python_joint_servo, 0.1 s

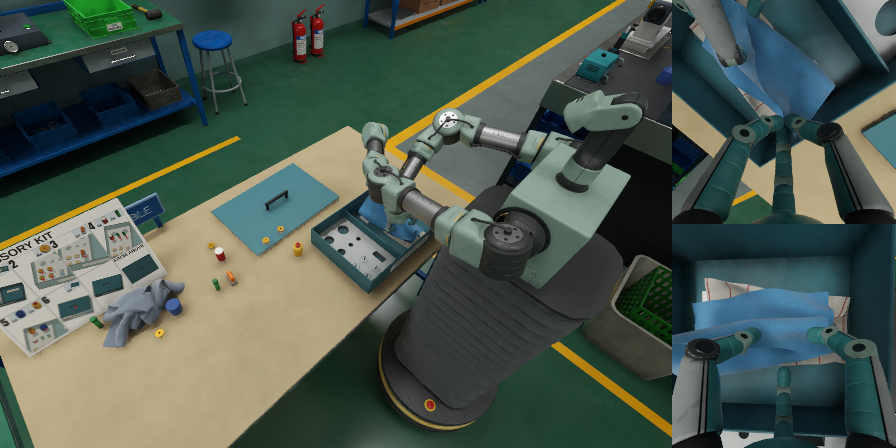R joints 88 -9 -126 88 -120 98 99, 412 -16 75, 5 -45 -89, -85 45 -28, 60, tips 0 -38 147, 33 19 147, -32 19 147. L joints 76 -3 -85 47 -128 108 89, 551 -41 130, -20 -7 -98, 26 96 -12, 0, tips 0 10 148, 6 -5 148, -5 -3 148. Torso joints 455. Base. Camera 18 794 1062, 42 -48 -77, -70 -71 5
right.servo_j([1.533, -0.152, -2.196, 1.538, -2.102, 1.711, 1.731])
right.gripper.move(0.060)
right.move_thumb(0.000, -0.038, 0.147)
right.move_index(0.033, 0.019, 0.147)
right.move_middle(-0.032, 0.019, 0.147)
left.servo_j([1.329, -0.050, -1.479, 0.828, -2.230, 1.893, 1.560])
left.gripper.move(0.000)
left.move_thumb(0.000, 0.010, 0.148)
left.move_index(0.006, -0.005, 0.148)
left.move_middle(-0.005, -0.003, 0.148)
torso.move(0.455)
base.move(0.000, 0.000, 0.000)

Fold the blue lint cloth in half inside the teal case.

right.servo_j([1.526, -0.183, -2.205, 1.517, -2.134, 1.751, 1.867])
left.servo_j([1.329, -0.050, -1.479, 0.828, -2.230, 1.893, 1.559])
left.gripper.move(0.005)
left.move_thumb(0.000, -0.005, 0.140)
left.move_index(-0.011, 0.006, 0.136)
left.move_middle(0.012, 0.007, 0.136)
